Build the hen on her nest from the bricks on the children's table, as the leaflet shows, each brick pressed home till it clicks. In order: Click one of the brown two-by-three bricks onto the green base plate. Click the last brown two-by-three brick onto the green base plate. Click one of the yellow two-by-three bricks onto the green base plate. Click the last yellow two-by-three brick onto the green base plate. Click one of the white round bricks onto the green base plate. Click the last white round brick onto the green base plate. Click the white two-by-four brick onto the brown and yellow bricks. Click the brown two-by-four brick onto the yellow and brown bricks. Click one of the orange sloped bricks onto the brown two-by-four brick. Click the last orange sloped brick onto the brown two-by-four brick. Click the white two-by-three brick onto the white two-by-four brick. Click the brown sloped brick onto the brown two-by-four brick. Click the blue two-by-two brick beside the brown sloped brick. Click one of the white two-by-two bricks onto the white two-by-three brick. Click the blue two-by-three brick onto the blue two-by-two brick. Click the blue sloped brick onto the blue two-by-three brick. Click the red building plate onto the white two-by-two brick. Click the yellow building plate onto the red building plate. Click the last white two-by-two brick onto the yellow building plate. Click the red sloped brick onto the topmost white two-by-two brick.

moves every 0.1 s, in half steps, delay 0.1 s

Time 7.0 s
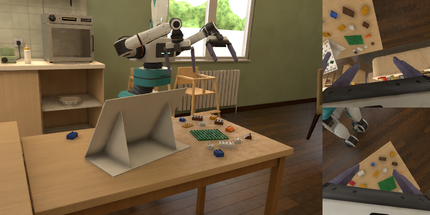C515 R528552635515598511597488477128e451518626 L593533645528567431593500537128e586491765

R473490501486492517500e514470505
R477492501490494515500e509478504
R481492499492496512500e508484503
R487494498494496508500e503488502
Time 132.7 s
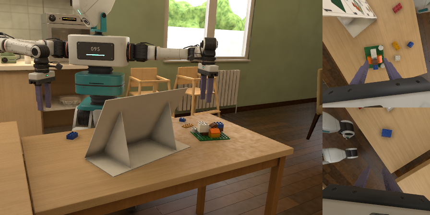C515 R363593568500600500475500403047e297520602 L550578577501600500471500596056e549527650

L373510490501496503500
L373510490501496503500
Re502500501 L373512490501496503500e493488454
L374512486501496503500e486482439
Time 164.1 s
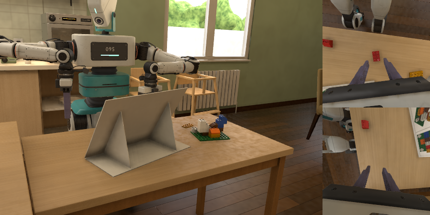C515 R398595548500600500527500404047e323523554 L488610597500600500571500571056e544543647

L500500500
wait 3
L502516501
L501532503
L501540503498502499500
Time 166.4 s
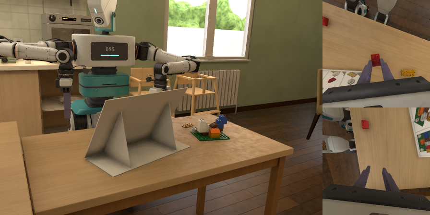C515 R398595548500600500527500404047e323523554 L506608590499600500548500588031e547540654

L602466461498452499500
L604466462498452499500
L605466461499454497500
L602466461499454497500
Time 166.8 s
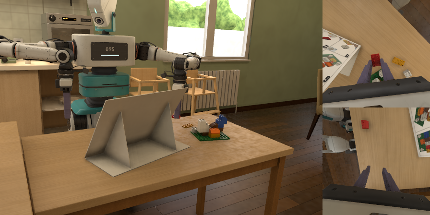C515 R397595548500600500527500404047e323523554 L530600582499600500512500599031e547536654

L597470462499454497500
L583482467499460497500
L569496474499470497500
L543510483498482499500
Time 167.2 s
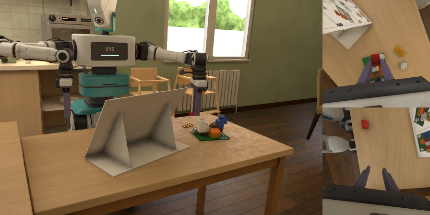C515 R397595548500600500527500404047e323523554 L550595575499600501480499598031e546534648

L518518491498492499500
L507514497
L501506498
hold
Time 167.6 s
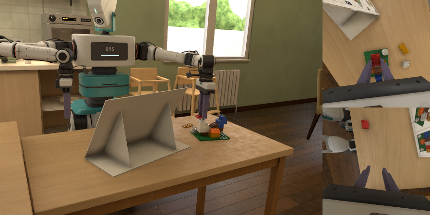C515 R397595548500600500527500404047e323523554 L554597573500600500474500597031e545535647

hold
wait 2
L497500501
hold
hold
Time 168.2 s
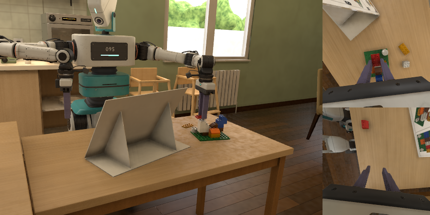C515 R397595548500600500527500404047e323523554 L553597573500600500474500597031e545535647

hold
L500506500
L501510498
L501512498
L500510500
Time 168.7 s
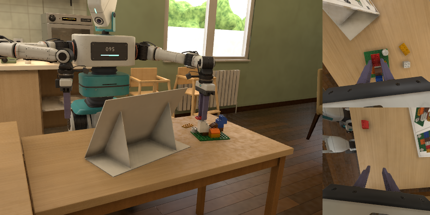C515 R397595548500600500527500404047e323523554 L554599573500600500474500597031e545536647

L499514502
L500518500
L501528503
L502536504
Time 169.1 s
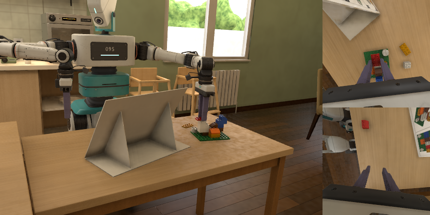C515 R397595548500600500527500404047e323523554 L554600573501600500474501597031e545536647

L502538504
hold
hold
L502522504
L501508503
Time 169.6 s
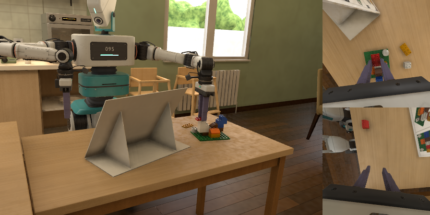C515 R397595548500600500527500404047e323523554 L554600573500600499474501597031e545536648

L500504500
hold
L500512500
L502522501
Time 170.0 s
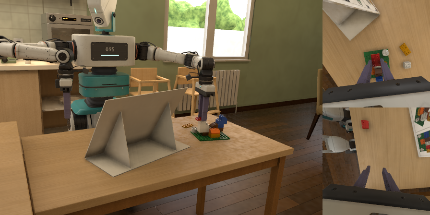C515 R397595548500600500527500404047e323523554 L554600573500600500474500597031e545536647

L502534504
L504542505
L504544505
hold
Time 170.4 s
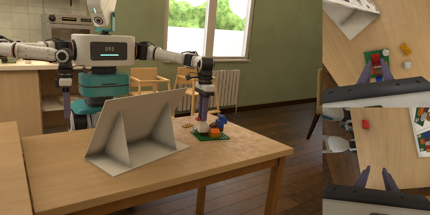C515 R397595548500600500527500404047e323523554 L554600573500600499474501597031e545536648

hold
L502524504
L501506503
L499502502
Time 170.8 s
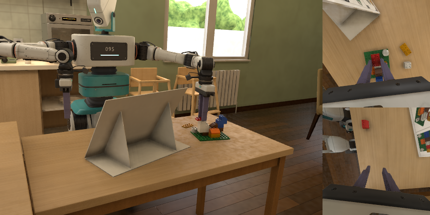C515 R397596548500600500527500404047e323523554 L554600573500600499474501597031e545536648

hold
L500502500
hold
L500500500
L500494500
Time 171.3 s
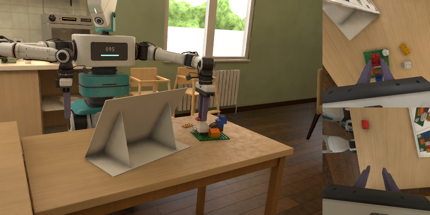C515 R397595548500600500527500404047e323523554 L554600573500600500474500597031e545536647

L500488500
L500488500
L500490500
hold
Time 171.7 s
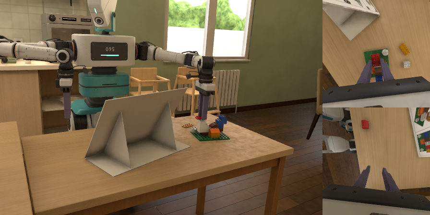C515 R397595548500600500527500404047e323523554 L554598573500600500474500597031e545535647

hold
hold
L500506500
L500512500
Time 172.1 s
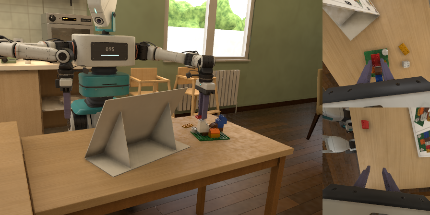C515 R397595548500600500527500404047e323523554 L554598573500600500474500597031e545535647

L500512500
L500512500
L500514500
L500518500
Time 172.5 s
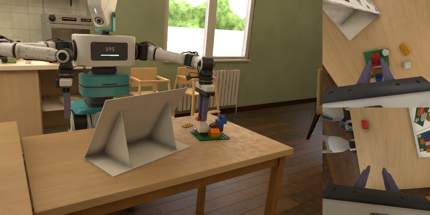C515 R397595548500600500527500404047e323523554 L554600573500600500474500597031e545536647

L502528501
L502536504
L502534504
hold
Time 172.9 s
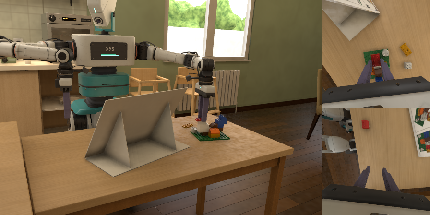C515 R397595548500600500527500404047e323523554 L554601573500600499474501597031e545537648

hold
hold
L502518501
L500504500500500500515
L498502499
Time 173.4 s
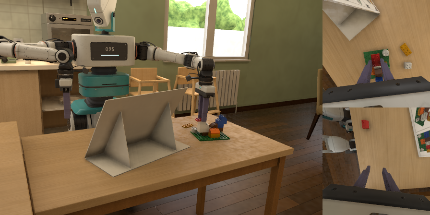C515 R397596548500600500527500404047e323523554 L554601573499600499474501597031e545537648

hold
hold
L500502500
hold
